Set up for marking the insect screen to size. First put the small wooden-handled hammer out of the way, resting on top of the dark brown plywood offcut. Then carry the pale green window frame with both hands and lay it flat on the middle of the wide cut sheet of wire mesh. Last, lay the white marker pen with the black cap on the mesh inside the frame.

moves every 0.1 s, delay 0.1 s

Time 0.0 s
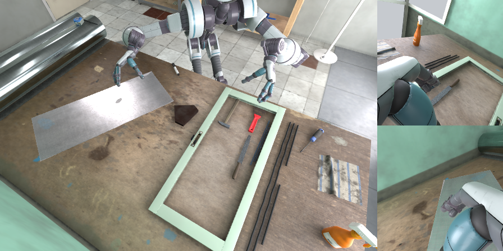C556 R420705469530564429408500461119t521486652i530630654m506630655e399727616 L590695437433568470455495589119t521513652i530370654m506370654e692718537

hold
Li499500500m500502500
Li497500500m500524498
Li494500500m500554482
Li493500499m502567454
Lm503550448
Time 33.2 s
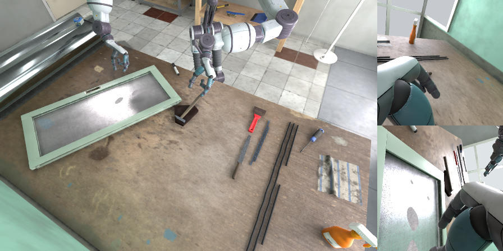C556 R401716509487577437598500480022t521529653i522588654m509555593e392579607 L516691435445566448432500573042t521485653i522399655m509446592e635649515

R556513527499486499500
R556513527499486499500
R556513527499486499500
R556513527499486499500
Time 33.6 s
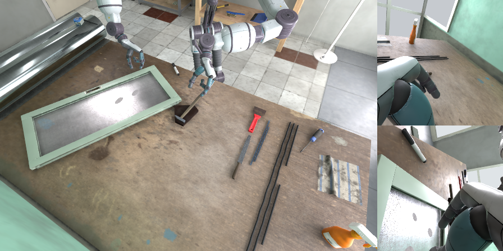C556 R425721520500575434600500499022t521528653i522588654m509555593e392581609 L515691435445566448432500573042t521485653i522399655m509446592e635649515

R556513526498487499500
R555513527498487499500
R555513527498487499500
R555513527498487499500
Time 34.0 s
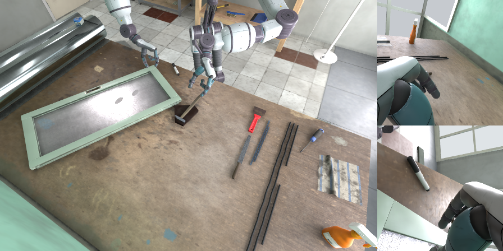C556 R451727532514572432598499520022t521528653i522588654m509555593e389586608 L515691435445566448432500573042t521485653i522399655m509446592e635648515

R556514526497487499500e492523494
R556515526497488500500
R552517526498491500500
R546519525
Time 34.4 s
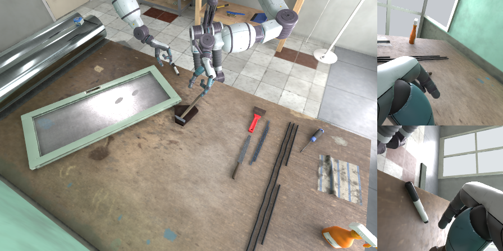C556 R472733541523569432595501533022t521528653i522588654m509555593e386598606 L516691435445566448432500573042t521485653i522399655m509446592e635649515

R536522521500498499500e493536493
R521522515
R507520509501499500500
R501511503
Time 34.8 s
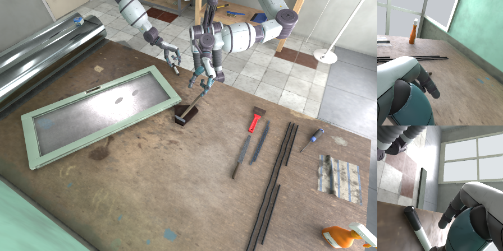C556 R482741548525569432594500534022t521528653i522588654m509555593e384611605 L516691435445566448432500573042t521485653i522399655m509446592e635649515

R500504501
hold
hold
R500501500
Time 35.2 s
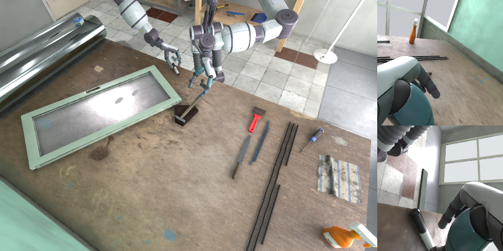C556 R482743548525569432594500534022t521528653i522588654m509555593e384612604 L516691435445566448432500573042t521485653i522399655m509446592e635649515

R500503499
R500505499
R501506500
R501506500
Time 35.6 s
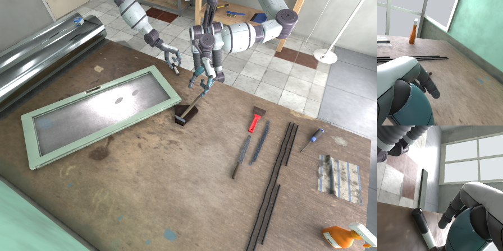C556 R482744548525569432594500534022t521528653i522588654m509555593e384613603 L515691435445566448432500573042t521485653i522399655m509446592e635649515

R501506500
R501506500
R500506500
R500506500
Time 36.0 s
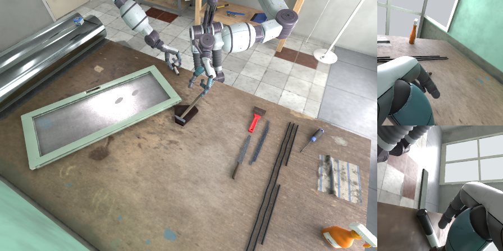C556 R482747548525569432594500534022t521528653i522588654m509555593e383616602 L515691435445566448432500573042t521485653i522399655m509446592e635649515

R500506500
R500506500
R500506500
R500506500
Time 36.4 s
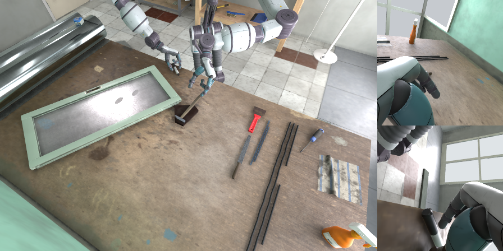C556 R482749548525569432594500534022t521528653i522587654m509555593e383618601 L516691435445566448432500573042t521485653i522399655m509446592e635649515

R500500500
hold
Ri500501501
hold
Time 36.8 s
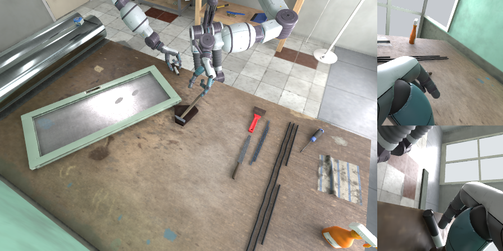C556 R482749548525569432594500534022t521528653i522587655m509554593e383618601 L515691435445566448432500573042t521485653i522399655m509446592e635649515

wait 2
Rt500502500i500498500
Rt500505500i501494500
R499499500t500505500
Rt500505500i501493500
Rt500504500i501493500
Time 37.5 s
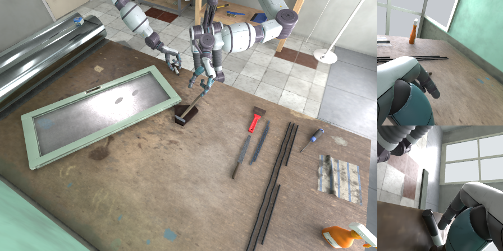C556 R482749548525569432594500534016t521533653i523583655m509554593e383618601 L516691435445566448432500573042t521485653i522399655m509446592e635649515

Rt500504500i501494500
Rt500504500i501493500
Rt500504500i501493500
Rt500504500i501493500
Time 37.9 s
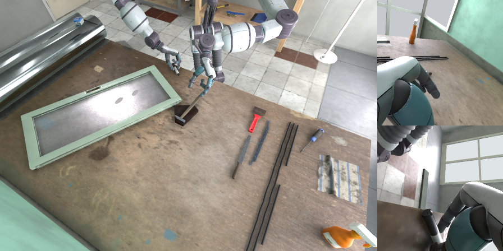C556 R482749548525569432594500534007t522538653i524575656m509554593e383618601 L516691435445566448432500573042t521485653i522399655m509446592e635649515

R500501499t500504500i501492499
Rt500505500i501493499
Rt500503499i501494498
Rt500507498i501492497m500500497
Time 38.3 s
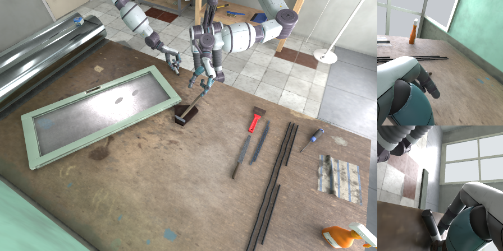C556 R482749548525569432594500534003t521539654i524572656m509554593e383618601 L516691435445566448432500573042t521485653i522399655m509446592e635649515

Rt501510497i502488496m500499496
Ri502489496
Rt501510497i502488497m500500496
Rm500500496
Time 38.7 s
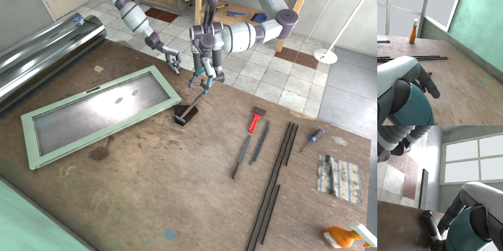C556 R482749548525569432594500534002t521540653i524571655m509554588e383618601 L516691435445566448432500573042t521485653i522399655m509446592e635649515

Ri502489497m500500496
Rm500500496
R500500500
R499492500m500500496
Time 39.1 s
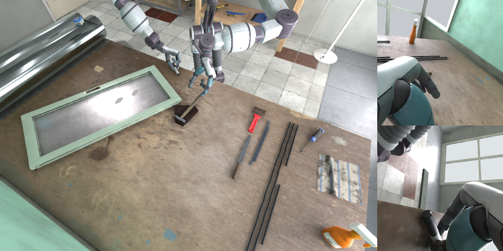C556 R482748548525569432594500534002t521540653i524571656m509554583e383618601 L516691435445566448432500573042t521485653i522399655m509446592e635649515

R499481499500501500500t501508498i501491497m500500496
R497468496500503500500t501506499i500494498m500501497
R494462492500506500500t501505499i500495498m500501500
R483470481500509500500t501507498i501494498m500501502
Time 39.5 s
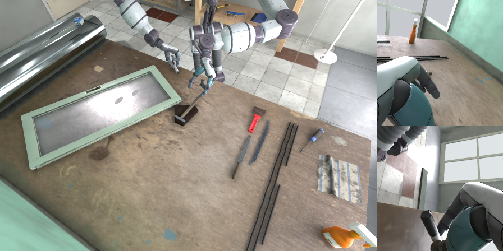C556 R481737546522569432595500531003t521539653i524571656m509555580e384607607 L515691435445566448432500573042t521485653i522399655m509446592e635649515

R471484469500510500500i501493498
R463495461499510500500t501509498i501492498m500501500
R461499459499510500500t502509498i502491497m500500498
R462500460499511500500t502510498i502489497
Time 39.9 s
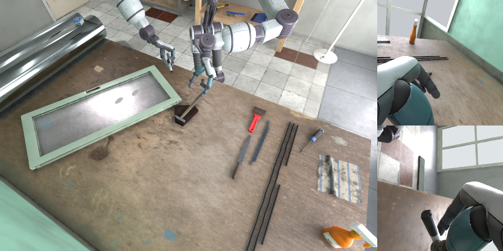C556 R469733534514570430598500519003t521540653i524571656m509556581e386602609 L516691435445566448432500573042t521485653i522399655m509446592e635649515

R462500461499511500500m500500498
R463499461499510500500
R463499460499510501500
R462500460499511501500
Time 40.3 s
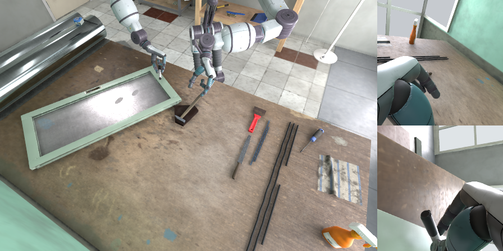C556 R453733518504570428600500505003t522540653i525571656m509556579e385602607 L516691436445566448431500573042t521485653i522399655m509446592e635648515

R462500460499511500500
R462499460499511500500
R462499461500511501500
R462499461500510501500
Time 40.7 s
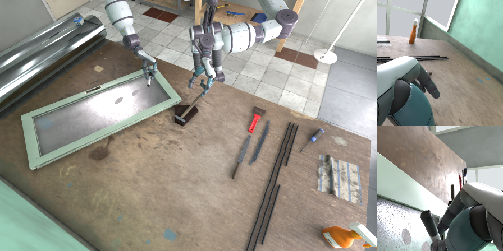C556 R435733500492570429599500488003t522540653i525571656m509556579e385605604 L515691435445566448431500573042t521485653i522399655m509446592e635649515

R463500461499510501500
R463502460499510500500
R464504461499510500500
R469517469500507501500
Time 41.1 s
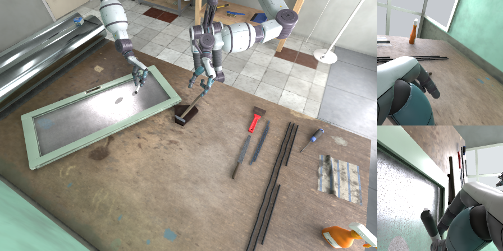C556 R421733486484569430597499477003t522540653i525571656m509556579e384608598 L516691435445566448431500573042t521485653i522399655m509446592e635649515

R479529479
R489533489
R496527496
R499516500
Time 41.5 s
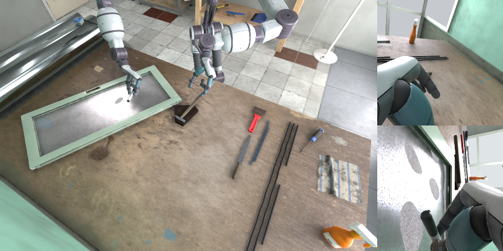C556 R413744478480570431596500472003t522540653i525571656m509556579e384616589 L515691435445566448432500573042t521485653i522399655m509446592e635649515

hold
R500500501t502508498i501493498
Rt502505498i500495498m500500501
R500501500m500499503
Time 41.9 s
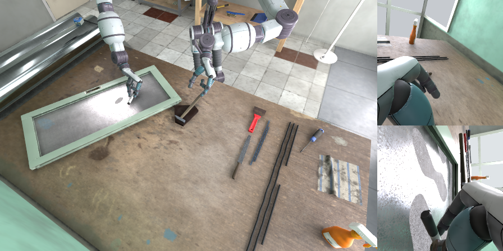C556 R413746478480569431596500472003t522540653i525571656m509556579e384617589 L516691436445566448432500573042t521485653i522399655m509446592e635649515

R500503500
R500505500t501505499i501496499
R500505500t500502500i500498500m500501499
R500504501t499500500i500501500
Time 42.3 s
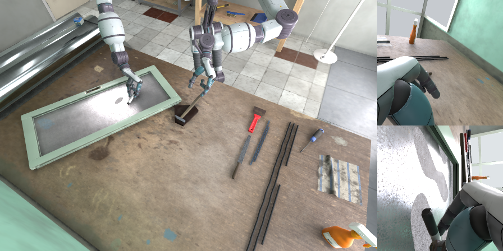C556 R413748478480569431596500472004t523539653i524572656m509555582e384618588 L515691435445566448432500573042t521485653i522399655m509446592e635649515

Rt500499500m500501498
Rt500499500
R500501500t501499500i500501500
Rt501497500i500503500
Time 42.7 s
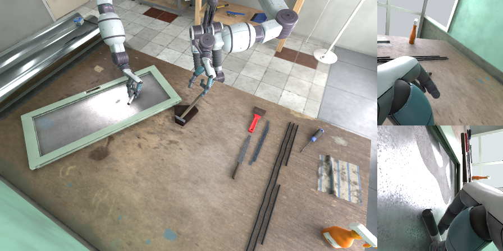C556 R413748478480569431596500472006t522538653i524573656m509556580e384618588 L516691435445566448432500573042t521485653i522399655m509446592e635649515

Rt500493500i499508500m500500502
Rt499491500i498515499m500497505
Rt499490500i498519498m500499505
Rt499494500i498516498m500497506
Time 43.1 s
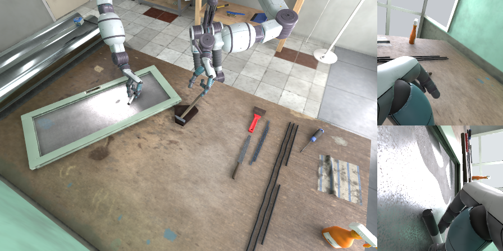C556 R413749478480569431596500472018t522530653i523583655m509554583e384619588 L515691435445566448432500573042t521485653i522399655m509446592e635649515

Rt500498500i500504500m500501508
Rt500501500i500497501m500500507
Rt500502500i500494501m500501505
Rt500502500
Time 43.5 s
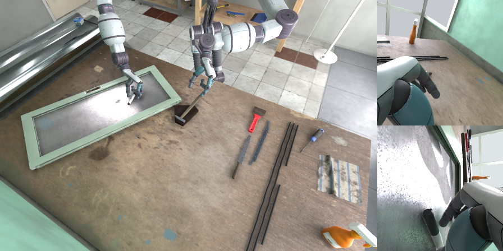C556 R413749478480569431596500472025t521527653i522590654m509554591e384619588 L516691435445566448432500573042t521485653i522399655m509446592e635649515

R500499500i500499500
R500491500t500499500
R501481500t500499500
R502468503
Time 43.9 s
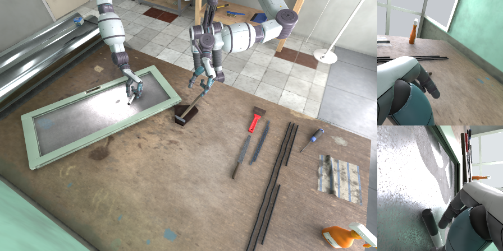C556 R413746478480569431596500472023t521528653i522588655m509554592e384616590 L515691435445566448432500573042t521485653i522399655m509446592e635649515

R505458506t500499500i500502500
R508453511t500495500i499505500
R511452514t500492500i499508500
R511454516t500489500i499510500
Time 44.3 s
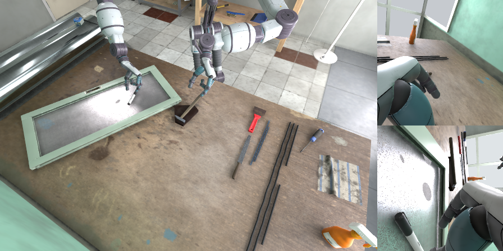C556 R415729482479569431596501472027t521525653i522591655m509554593e385604600 L515691435445566448432500573042t521485653i522399655m509446592e635649515

R511458515t500489500i500511500
R509467512t500488500i500511500
R507476509t500491500i500509500
R504487505
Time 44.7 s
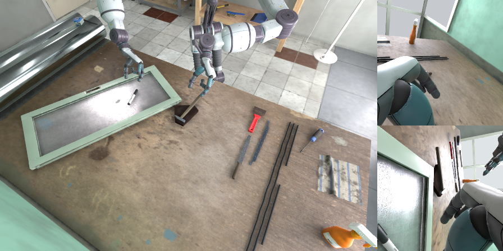C556 R420713488479569431596501472047t521512653i521605655m509554593e388592608 L516691436445566448432500573042t521485653i522399655m509446592e635649515

hold
hold
hold
hold
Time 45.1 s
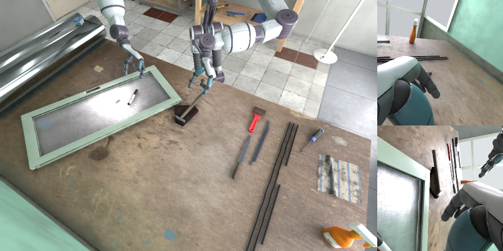C556 R420711488480569431596501472053t521508653i521608655m509554593e388591608 L515691435445566448432500573042t521485653i522399655m509446592e635649515

hold
hold
hold
hold
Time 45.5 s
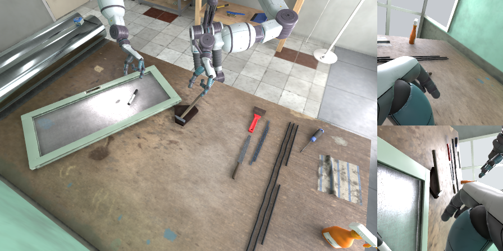C556 R420711488480569431596500472053t521508653i521608655m509554593e388591608 L516691435445566448432500573042t521485653i522399655m509446592e635649515

hold
hold
hold
hold
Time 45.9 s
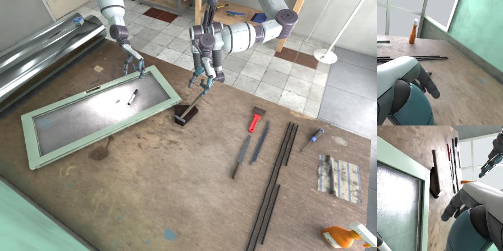C556 R420711488480569431596500472053t521508653i521608655m509554593e388591608 L515691435445566448432500573042t521485653i522399655m509446592e635649515

done
